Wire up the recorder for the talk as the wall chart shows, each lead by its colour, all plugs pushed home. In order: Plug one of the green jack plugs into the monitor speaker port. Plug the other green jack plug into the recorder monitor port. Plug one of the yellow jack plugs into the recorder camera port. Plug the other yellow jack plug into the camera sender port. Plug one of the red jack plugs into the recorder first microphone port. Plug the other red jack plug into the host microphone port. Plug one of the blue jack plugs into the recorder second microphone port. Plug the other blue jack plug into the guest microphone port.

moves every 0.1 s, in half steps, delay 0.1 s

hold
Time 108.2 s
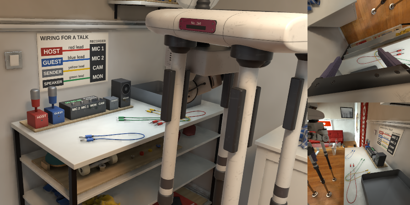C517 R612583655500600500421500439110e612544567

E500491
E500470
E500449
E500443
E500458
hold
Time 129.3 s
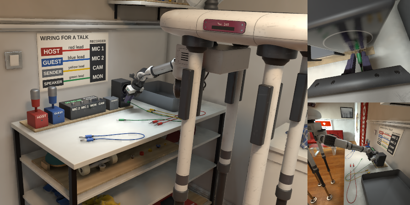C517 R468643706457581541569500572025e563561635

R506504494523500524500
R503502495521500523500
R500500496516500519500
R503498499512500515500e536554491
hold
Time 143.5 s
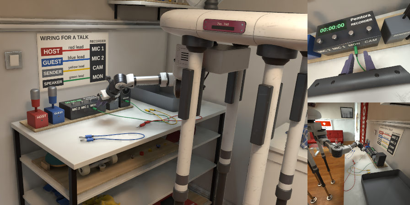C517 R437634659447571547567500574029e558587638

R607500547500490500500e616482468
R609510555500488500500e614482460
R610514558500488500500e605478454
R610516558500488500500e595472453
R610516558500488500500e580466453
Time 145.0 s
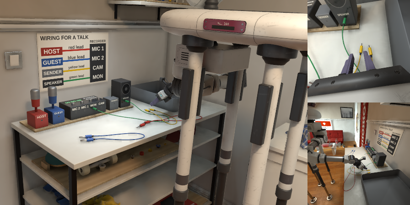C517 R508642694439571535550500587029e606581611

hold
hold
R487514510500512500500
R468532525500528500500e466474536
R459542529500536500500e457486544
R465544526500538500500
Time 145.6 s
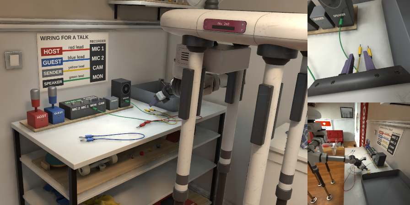C517 R504646697444571543560500580029e600578616

R481536516500530500500
R493528507
R499518502
R500512500
hold
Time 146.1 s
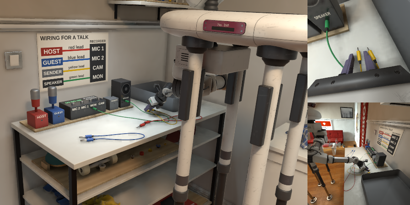C517 R500654700451571551573500569029e597584619

hold
R500500500500500500471
hold
hold
hold
hold
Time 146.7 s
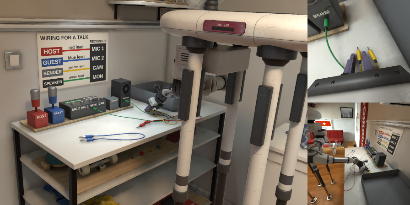C517 R500654700451571551573500569011e597585619

hold
hold
hold
R500484500
R496466495498500499500
R486450477496498495500
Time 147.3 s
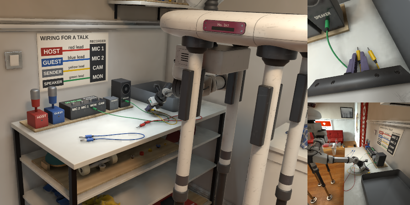C517 R500651700452571551573500569011e598582619

R470448458494496494500
R450458436e490468508
R432476420498496499500
R417488414503496502500
R409494416506496506500
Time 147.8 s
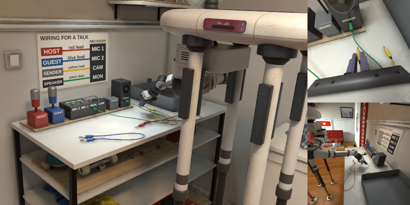C517 R486642683452573548570500571011e595578621

R400494427506496506500e456546529
R396492436e435534540
R392492443e415528546
R389494448e403522546
R394500463e404514542
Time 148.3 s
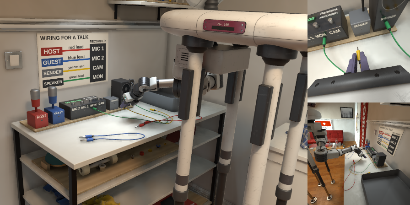C517 R458640667449571549569499572011e577588631

R406506477
R431510493
R458510503
R481508505499498502500
hold
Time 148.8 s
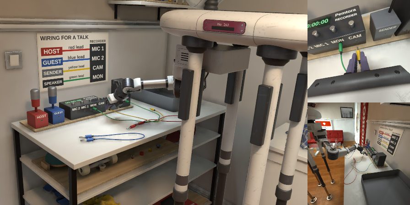C517 R442642665449571549569500572011e562591636

hold
hold
R492500509
R485500517
R481500519
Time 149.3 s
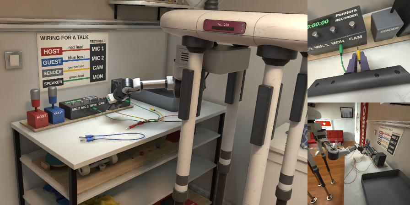C517 R441642667448571549569500573011e560591637

R483500516501500498500
R487500510
R492500509
R493500507
R492500505
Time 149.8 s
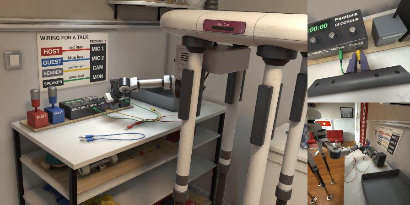C517 R438643670449571549569499573011e557590637

R495500504
hold
hold
R490500508
R483500516
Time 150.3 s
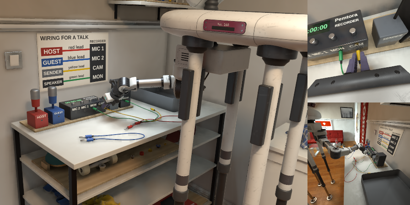C517 R437643670449571549569499573011e556590638

R482500517501500503500
R483502516502500504500
hold
R489500510
hold
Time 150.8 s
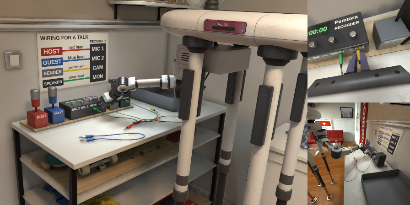C517 R435643672449571549569500572011e554591638

hold
R495500504
R501500498502500501500
R502500497
hold
hold
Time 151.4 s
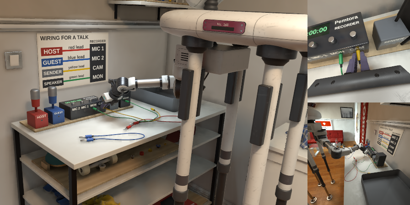C517 R435643672449570549569499572011e555591638

R501500498498498499518
hold
hold
hold
hold
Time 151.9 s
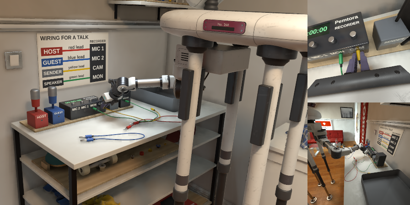C517 R435643672449571548568500573022e555591638

hold
hold
hold
R505492496500500500509e504490500
R512482491e512482500
R529468487500504500500
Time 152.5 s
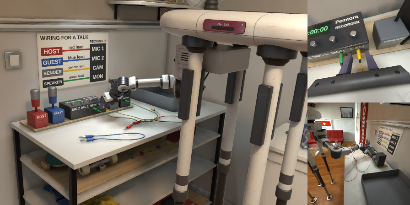C517 R437641671449571548569500573038e556589638

R548458487500506500500
R569458498500508500500
R587472516500510500500
R598488535500510500500e585484472
R602502548e589486466
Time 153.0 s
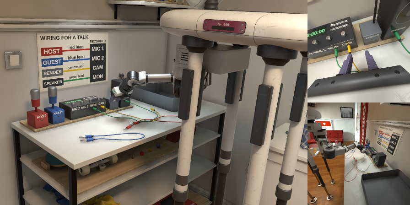C517 R456633672453571552574500567038e573584633

R601510553500502500500e585492461
R602512556e580494458
R602514556500502500500e577490456
R604514557500506500500e567492456
R603516554500508500500e556494459
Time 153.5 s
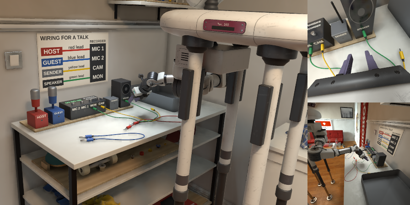C517 R483636686454571554576500566038e593582622

R605520555500512500500e550498460
R600520555500512500500e544498463
R593520550500512500500e532498471
R578516541500510500500
R555512529500508500500
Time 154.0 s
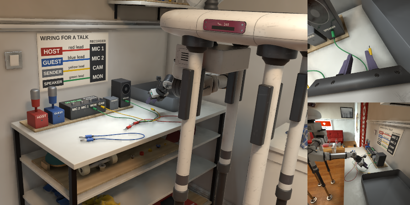C517 R508641699459571558582500558038e603581613

R532506517500506500500
hold
R503500502
hold
hold
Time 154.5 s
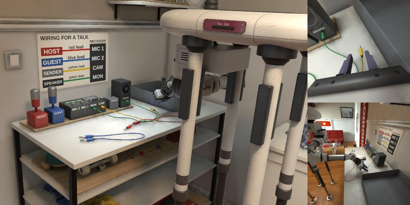C517 R512642701461571559583500556038e604582612

R493520515500506500493
R487538529500510500500
R485550533500512500500
R490546527501512498500
R495536516
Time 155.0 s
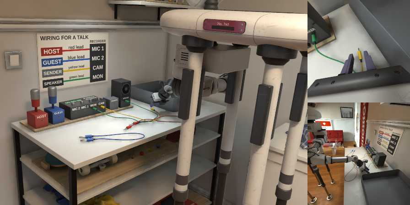C517 R510650707465571562587500549031e599590616

R499526506
R500516500
R500508500
hold
R500502500
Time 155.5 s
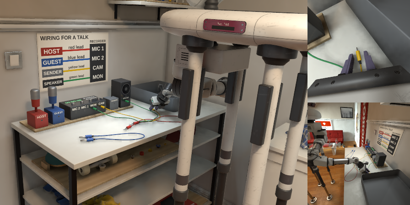C517 R509654708466571562588499548031e598593617

R500502500500500500469
hold
hold
hold
hold
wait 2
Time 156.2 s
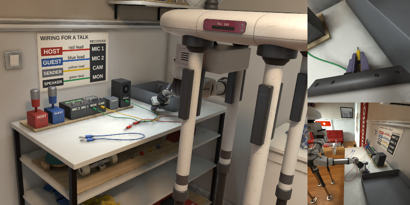C517 R510654708466571562588499548011e598593616

hold
R498486499e500482504
R493466496
R479440485500498500500
R461430471499494502500
R436432456502486501500
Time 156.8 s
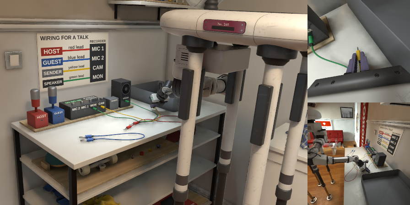C517 R507646705466571562587499549011e598586617

R415444443505480503500e487478513
R402460435509476505500e481492516
R394474432509472508500e474506519
R391496433504474505500e463518526
R392514438498478499500e447516536
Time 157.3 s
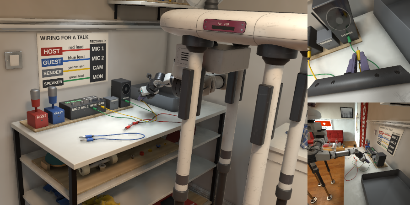C517 R483635690451566557576499565011e592585623

R399530454494484494500e432512542
R412538472493490493500e425510541
R436536489494496494500e436510531
R460526501495498497500
R481512505
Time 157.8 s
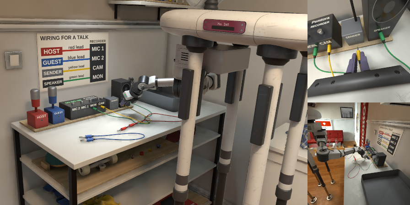C517 R460642682449571549569499573011e576588632

R493502503500500500500
hold
hold
R493498507496500495500
R486496515493502493500
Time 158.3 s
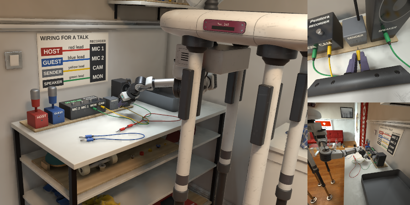C517 R459643683449571548569500573011e574587632

R482494517
R484498514
R488500512
R489500510
R493500507
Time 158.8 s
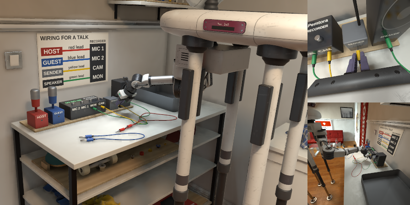C517 R455643687451574546569500572011e569586635

R494500506
hold
hold
hold
R492502509
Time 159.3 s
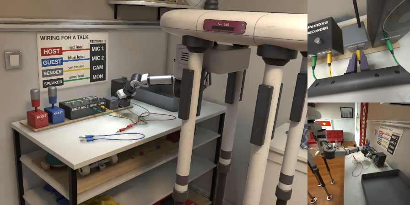C517 R454642688451574546569500572011e568586635

R483502516
R482502517502500501500
R483502516
hold
hold
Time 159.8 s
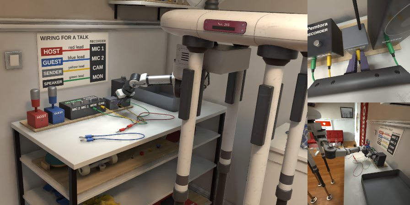C517 R452643690452574546569500572011e565586636

hold
R496498502
R501498498502500501500
R502498497
hold
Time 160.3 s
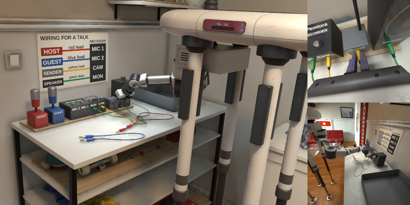C517 R452643690452574547569500572011e566586636

hold
R502498497498498499518
hold
hold
hold
hold
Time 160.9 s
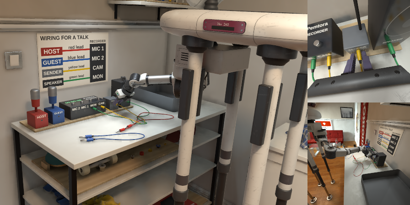C517 R453642689452574546569500573029e566586636

hold
R505494496500500500503
R511482490
R520468479502496501500
R526458469502486501500
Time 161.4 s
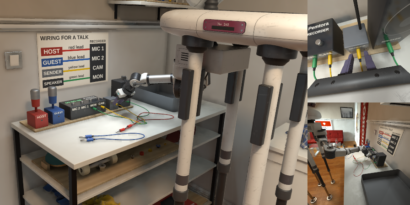C517 R454640688451574546569500573032e569584635

R525460464502474501500
R517472461502460501500
R510488457499450502500
R509498451499444502500
R510504445501442503500
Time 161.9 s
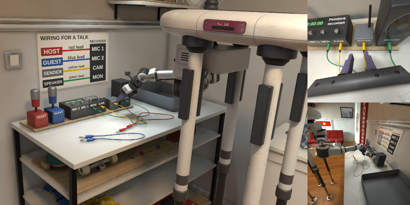C517 R459633677439574529543500590032e580578630

R513506437501442503500
R513508428499442502500
R516510425499442502500
R519512415499442502500
R524514404499442502500
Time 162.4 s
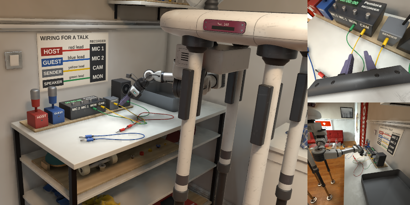C517 R462635660431572495492500600032e586588626

R527516392499442502500
R531520385499442502500
R534522384497444501500
R533522389497446501500
R527518406497454501500
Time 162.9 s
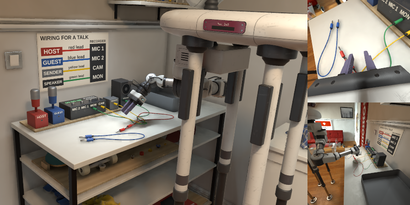C517 R469639631441571462445500583032e589597623

R520512433498468499500
R512508461498480499500
hold
R502502497500498500500
hold
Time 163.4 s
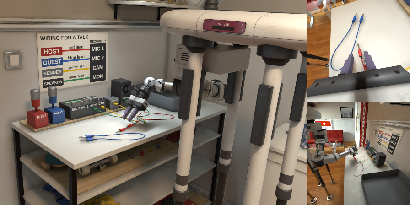C517 R473642619450570449429500570032e588599623

R500500500
R493512496500498500500
R483532485500494500500
R478546479500492500500
R479550480501490498500
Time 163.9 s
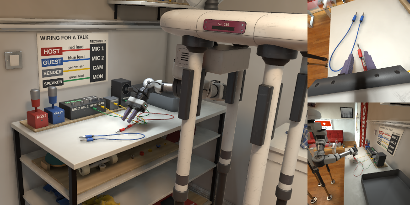C517 R471646617452571448427500568032e585601624

R488544485
R495534492500496500500
R498522499
R500512500
R499508502
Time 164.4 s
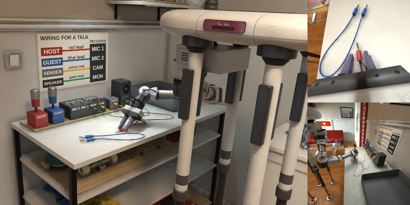C517 R469655615454571446424500565032e582605624

hold
R499508502501502498468
hold
hold
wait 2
R499508497500500500500
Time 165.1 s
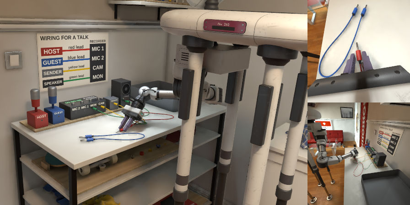C517 R468655615454571446424500565014e582605624

hold
hold
hold
hold
R499490497
R499468497
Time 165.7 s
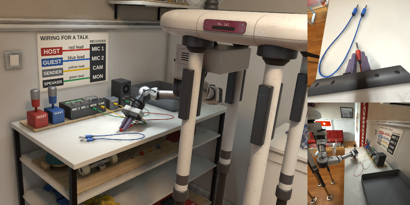C517 R468654615454571446424500565014e582605624

R497436501500504500500
R496418502500508500500
R486426508500520500500
R470450514500534500500
R447476526500546500500
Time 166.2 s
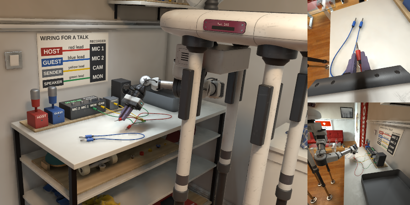C517 R465638616447571454434500575014e584596626

R425494534500554500500
R409504541500560500500
R403508546500560500500
R405506547500560500500e434462535
R414506544501560503500e431478528
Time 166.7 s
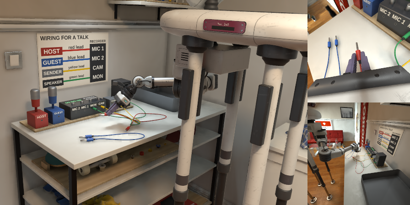C517 R443638627432572485479501598014e572587633

R433504536501560503500e442506518
R452504529502560501500e449534511
R470502526500560500500
R482502522502560501500
R487502520502560501500
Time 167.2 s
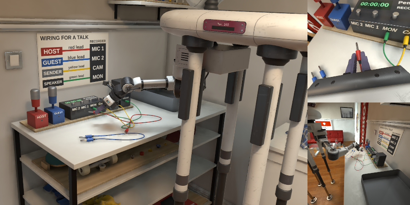C517 R431639635433571522532500595014e560594636

R488504519501560498500
R485510521501554498500
R481518523501544498500
R481520523500528500500
R483518520500514500500
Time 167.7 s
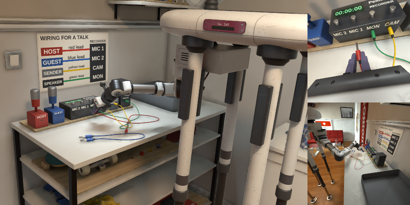C517 R427641640448571547567500574014e545603636

R489510510
R496504502
hold
hold
hold
R490502508
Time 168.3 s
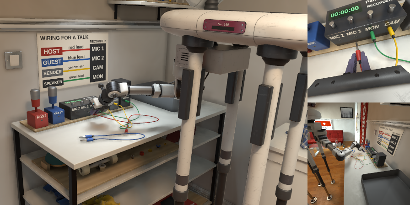C517 R426643642449571548569500573014e543604636

R481502516e482490503
R479502520
R481500516
R485500512
R489500510
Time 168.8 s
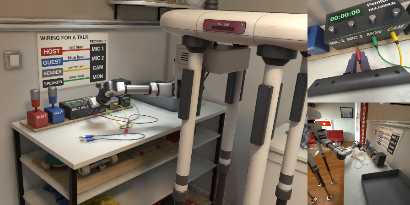C517 R421643646449571548569500573014e539603636

R493500507
R494500506
hold
hold
R500500500
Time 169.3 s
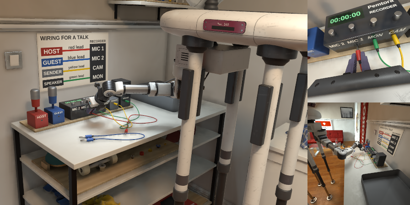C517 R420643647449571548569500573014e539603636

hold
R499500502
R489500510
R482500517
R477502521
R475502525502500501500
R476502523505502503500
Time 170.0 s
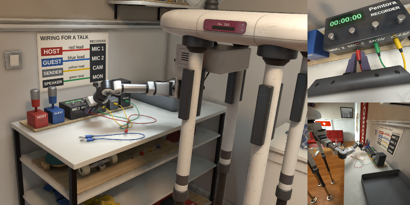C517 R417643650449571548569500573014e535602636

R479502522
R486502515
hold
hold
R496500507
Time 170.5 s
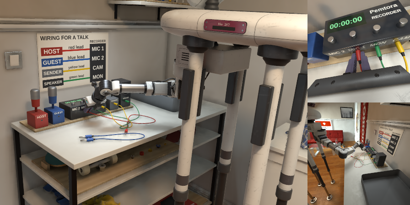C517 R416643651449571549569500572014e534602636

R503500499502500501500
R504500498
hold
hold
R503500499498500499518
hold
